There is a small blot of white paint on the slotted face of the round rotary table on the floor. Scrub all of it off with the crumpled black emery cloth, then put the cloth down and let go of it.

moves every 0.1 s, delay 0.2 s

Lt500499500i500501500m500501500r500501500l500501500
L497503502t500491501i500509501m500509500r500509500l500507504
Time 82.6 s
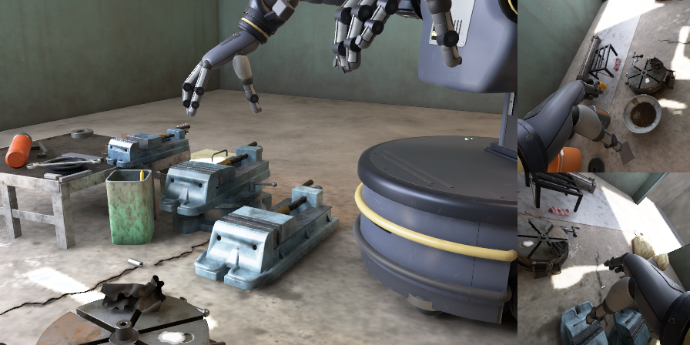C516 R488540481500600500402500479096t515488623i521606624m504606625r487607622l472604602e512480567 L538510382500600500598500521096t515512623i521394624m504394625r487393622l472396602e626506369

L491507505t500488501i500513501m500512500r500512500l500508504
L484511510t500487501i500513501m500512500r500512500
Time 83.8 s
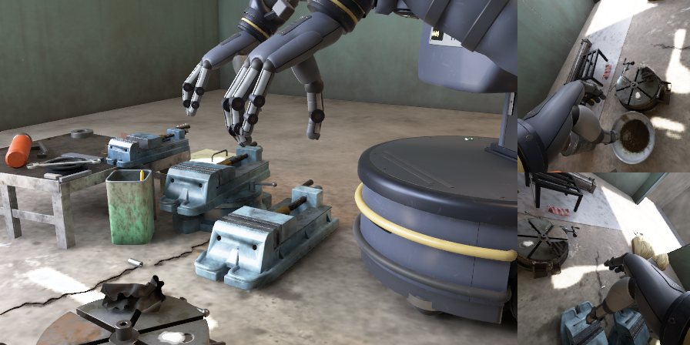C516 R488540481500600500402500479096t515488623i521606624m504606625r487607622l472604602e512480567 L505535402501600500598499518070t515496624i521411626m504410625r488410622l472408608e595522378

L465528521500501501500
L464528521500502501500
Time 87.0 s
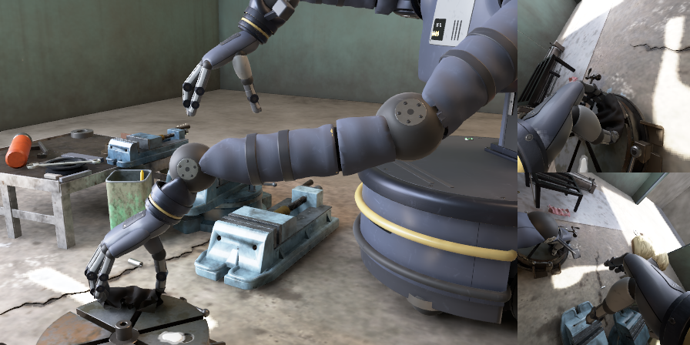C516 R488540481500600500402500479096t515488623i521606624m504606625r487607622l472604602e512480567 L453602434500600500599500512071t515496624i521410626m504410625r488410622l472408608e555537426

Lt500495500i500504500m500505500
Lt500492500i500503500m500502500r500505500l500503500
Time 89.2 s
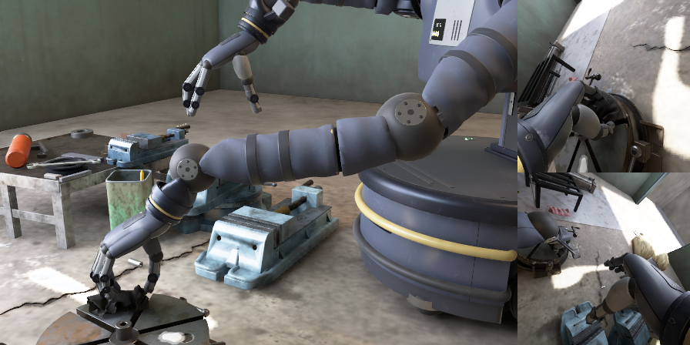C516 R488540481500600500402500479096t515488623i521606624m504606625r487607622l472604602e512480567 L453602434500600500599500512036t515478624i521427626m504426625r488428622l473426609e555537426

Lt501487497i500508498m500505499r500504500l500504500
Lt500499500i500501500m500501500l500503500
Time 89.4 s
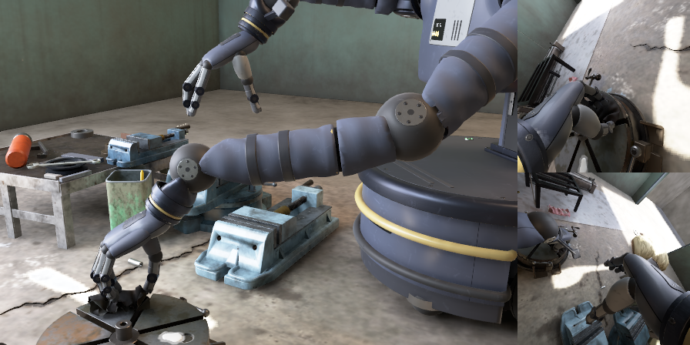C516 R488540481500600500402500479096t515488623i521606624m504606625r487607622l472604602e512480567 L453602434500600500599500512033t515476624i521430625m504428625r488430622l473428609e555537426

Lt500498500i500502500m500501500r500503500l500503500
Lt500496500i500503500m500502500
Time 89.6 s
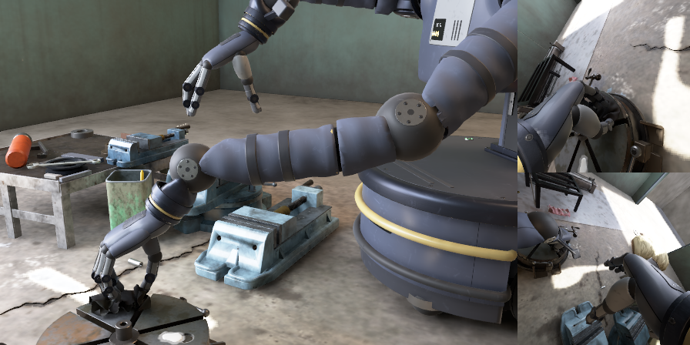C516 R488540481500600500402500479096t515488623i521606624m504606625r487607622l472604602e512480567 L453602434500600500599500512023t516470623i521433624m504430625r488433622l473431610e555537426

Lt500493498i500505499r500502500l500502500
Lt501487497i500508499m500505499r500502500l500502500
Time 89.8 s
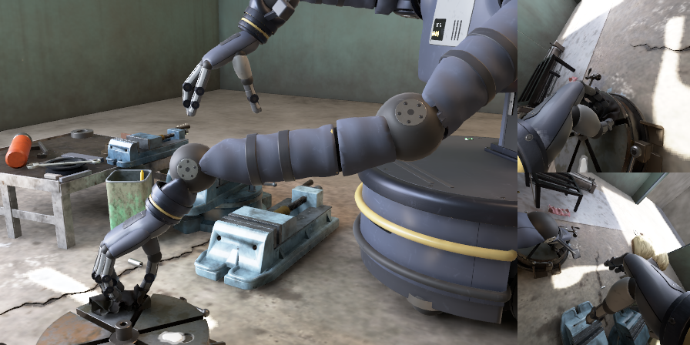C516 R488540481500600500402500479096t515488623i521606624m504606625r487607622l472604602e512480567 L453602434500600500599500512023t516470623i521434625m504430625r488434622l473432610e555537426

Lt501486496i500508498m500506499r500503500l500503500
Lt502482493i500511497m500507498r500503500
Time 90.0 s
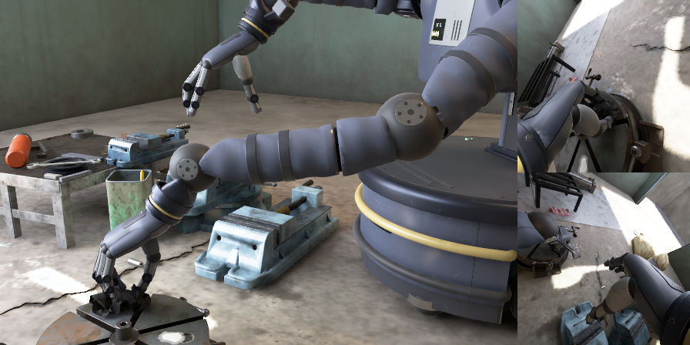C516 R488540481500600500402500479096t515488623i521606624m504606625r487607622l472604602e512480567 L453602434500600500599500512015t516464622i521437624m504432625r488435622l473433610e555537426

Lt502482492i499512496m500507498r500504500l500504500
Lt502483493i499513496m500505499
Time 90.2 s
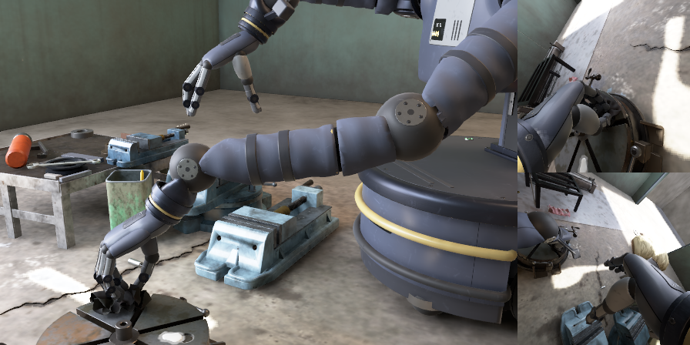C516 R488540481500600500402500479096t515488623i521606624m504606625r487607622l472604602e512480567 L453602434500600500599500512005t516458620i521439624m504437624r488437622l473435610e555537426

Lt503484493i499513496m500505499r500503500l500503500
L500502500t503482491i499516494m500505499r500503500l500503500
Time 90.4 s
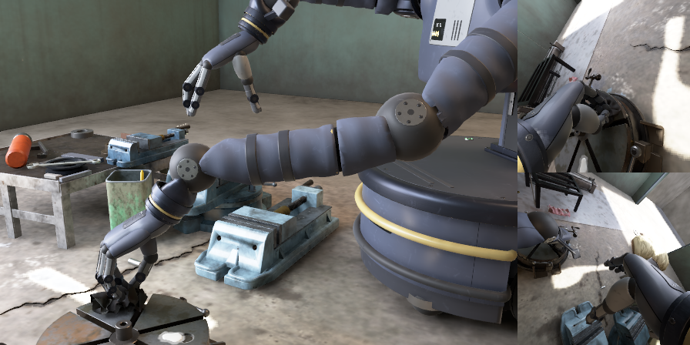C516 R488540481500600500402500479096t515488623i521606624m504606625r487607622l472604602e512480567 L453602434500600500599500512000t516454619i521441624m504441623r488440622l473438610e555537426

L500505500t503481490i499518494m500505499r500503500l500503500
L500507500t504480489i500519493m500505499r500503500l500503500
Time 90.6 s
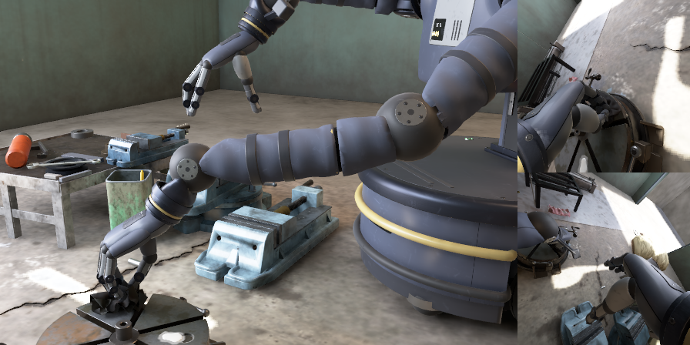C516 R488540481500600500402500479096t515488623i521606624m504606625r487607622l472604602e512480567 L453602433500600500599500512000t515453619i520441624m504443622r488441622l473439610e555537426

L501509500t504479488i500520492r500503500l500503500
L501507500t504478488m500505499r500503500l500503500
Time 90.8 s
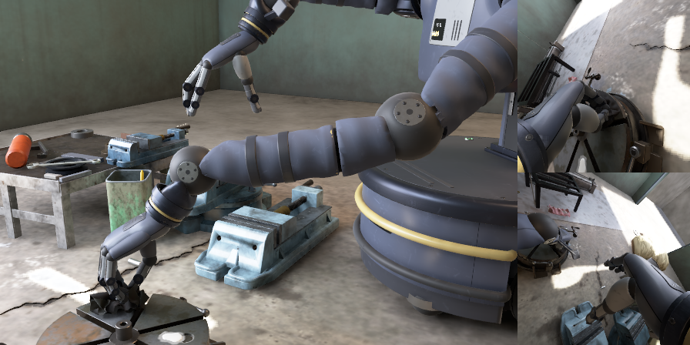C516 R488540481500600500402500479096t515488623i521606624m504606625r487607622l472604602e512480567 L453604434500600500599500512000t516453620i521442625m504445623r488443622l473441610e555537427

Lt503478488i497520492m500504499r500503500l500503500
Lt503477488
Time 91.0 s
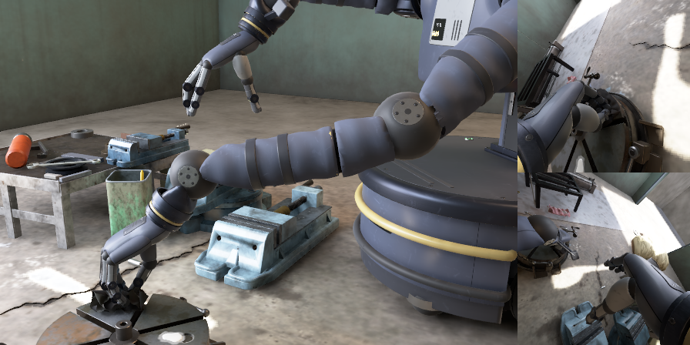C516 R488540481500600500402500479096t515488623i521606624m504606625r487607622l472604602e512480567 L453605434500600500599500512000t516452620i522442625m504447622r488445622l473443610e555537428

Lt504477487i500522491m501504498r500502500l500502500
Lm501505498
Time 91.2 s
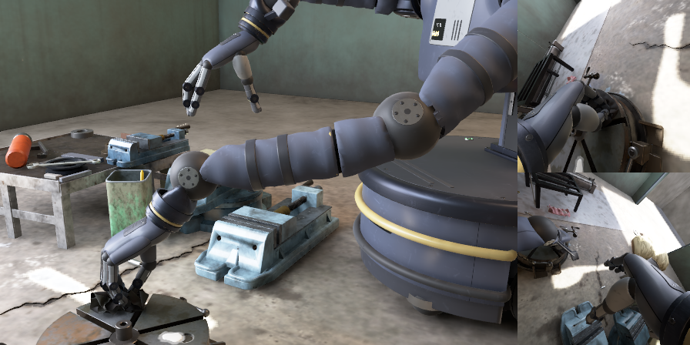C516 R488540481500600500402500479096t515488623i521606624m504606625r487607622l472604602e512480567 L453605434500600500599500512000t514451620i517441625m504447622r488447622l473445610e555537428

Lt505477487i503523490
L501497499r500501500
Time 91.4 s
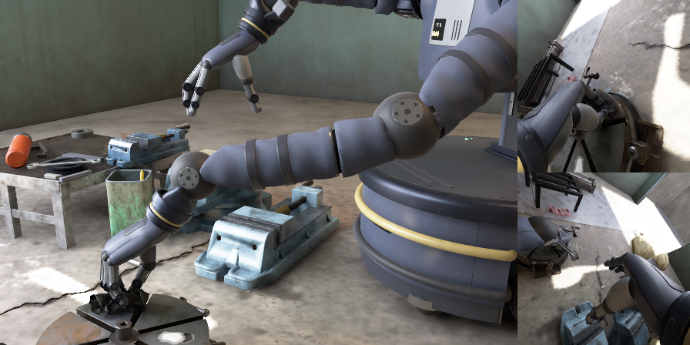C516 R488540481500600500402500479096t515488623i521606624m504606625r487607622l472604602e512480567 L453605434500600500599500512000t515451620i518441626m504446623r488448622l473446610e555537428

L501491498t505477487l500501500
L502482497i503524490
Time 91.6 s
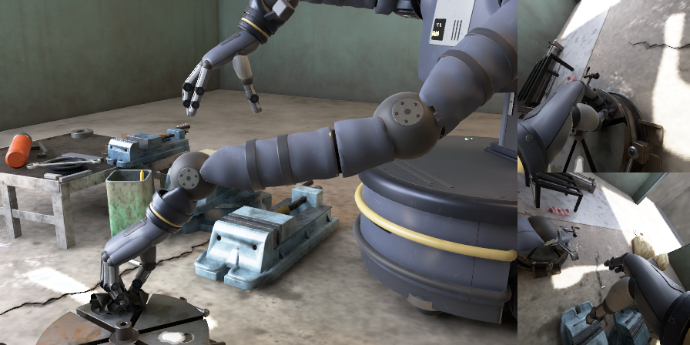C516 R488540481500600500402500479096t515488623i521606624m504606625r487607622l472604602e512480567 L453605433500600500599500512000t514451620i517441626m504446623r488448622l473446610e555537427

L503474496m501506498e506498482
L506472491501499500500
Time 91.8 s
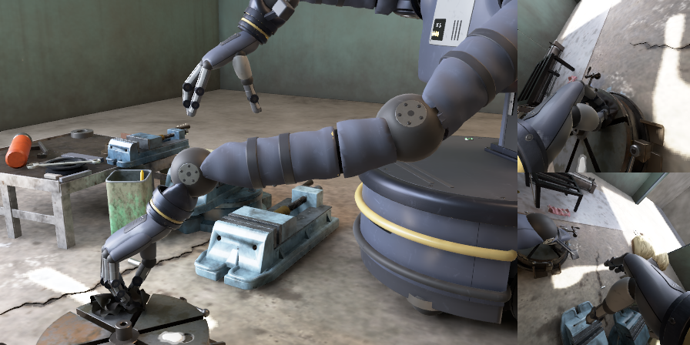C516 R488540481500600500402500479096t515488623i521606624m504606625r487607622l472604602e512480567 L454601433500600500599500512000t514451620i517441626m504446623r488449622l473447610e556538425

L511474485502497500500t505476486r500501500
L517482477503495500500i501524490m500507497l500501500
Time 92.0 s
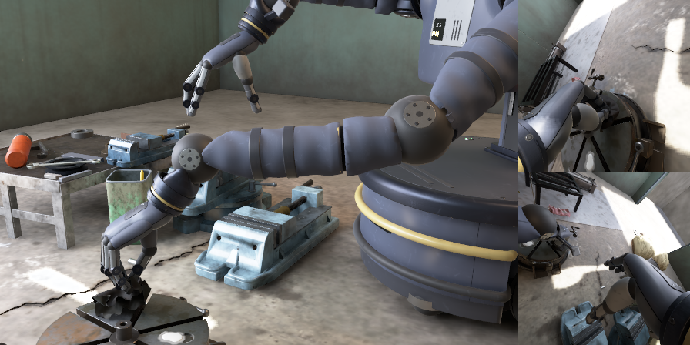C516 R488540481500600500402500479096t515488623i521606624m504606625r487607622l472604602e512480567 L455595431500600500599500513000t515451620i518441626m504446623r488449622l473447610e558537420

L522493469504493501500
L525501467505493501500i499525489
